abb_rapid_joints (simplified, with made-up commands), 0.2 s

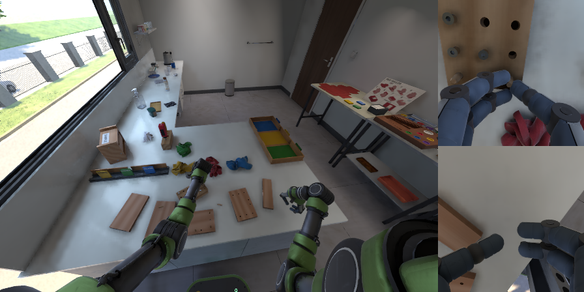R joints 40 3 104 37 -95 112, 434 -437 904, -3 -1 -100, -82 -58 3, 14, tips 0 -16 130, 12 15 130, -12 14 130. L joints -21 28 64 -33 -65 -124, 671 56 884, 3 0 -100, 88 47 3, 0, tips 0 8 146, 12 -10 147, -12 -5 146. Torso joints 699. Base. Head -6 43. Camera 116 -10 1710, 72 -7 -69, -10 -99 0
T_ROB_R: MoveAbsJ [40.2,2.6,104.1,37.2,-94.8,111.9], v10, fine, tool0;
T_ROB_R: g_MoveTo 13.5;
T_ROB_R: Set_thumb [0.0,-16.0,129.5];
T_ROB_R: Set_index [11.5,14.9,130.4];
T_ROB_R: Set_middle [-11.5,14.4,130.5];
T_ROB_L: MoveAbsJ [-20.7,28.4,64.1,-32.7,-65.4,-123.9], v10, fine, tool0;
T_ROB_L: g_MoveTo 0.0;
T_ROB_L: Set_thumb [0.0,7.6,145.8];
T_ROB_L: Set_index [11.5,-9.6,147.1];
T_ROB_L: Set_middle [-11.5,-5.3,145.6];
Set_torso [699.1];
Set_base [0.0,0.0,0.0];
Set_head [-5.9,43.3];

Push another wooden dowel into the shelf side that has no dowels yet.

T_ROB_R: g_MoveTo 13.6;
T_ROB_R: Set_index [11.5,15.5,130.9];
T_ROB_R: Set_middle [-11.5,13.9,129.9];
T_ROB_L: MoveAbsJ [-20.7,28.4,64.0,-32.7,-65.3,-123.9], v10, fine, tool0;
T_ROB_L: Set_thumb [0.0,3.7,144.0];
T_ROB_L: Set_index [11.5,-4.5,145.2];
T_ROB_L: Set_middle [-11.5,-4.9,145.4];
